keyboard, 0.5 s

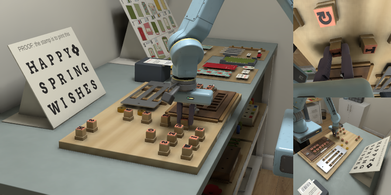R 104 419 1106, 0 100 0, -96 0 29, 19. Camera 1287, 1 31 95, 100 -2 0

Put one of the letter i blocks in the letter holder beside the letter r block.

> d3 r32 w7 x4
